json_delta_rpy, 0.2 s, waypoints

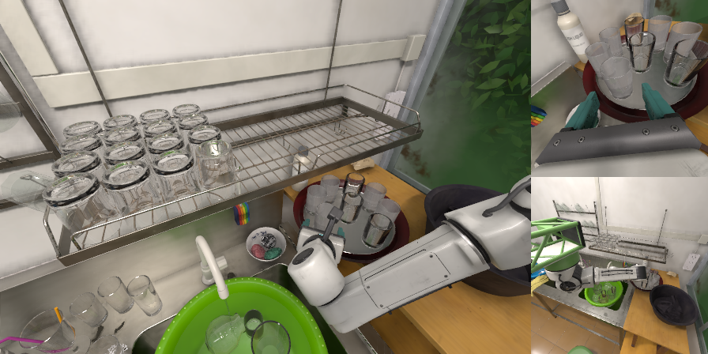R 868 -79 529, 71 -51 -48, -58 -82 0, 76. Base. Head -15 38. Camera 526 173 1015, 76 -21 -62, -26 -97 0

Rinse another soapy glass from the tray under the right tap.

{"arm": {"position": {"x": 22.4, "y": -16.2, "z": -9.1}, "rotation": {"roll": 0.1, "pitch": 0.0, "yaw": 0.1}}}
